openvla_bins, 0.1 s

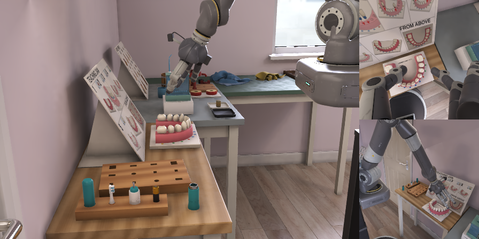R -15 -123 1299, -45 78 44, 32 -31 89, 60, tips 0 -42 176, 30 123 159, 0 40 178, -30 123 159. Base. Camera 435, -2 -96 -28

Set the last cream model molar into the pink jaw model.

134 124 123 128 138 132 100 128 128 128 128 128 128 128 128 128 128 128 128 128 128 128
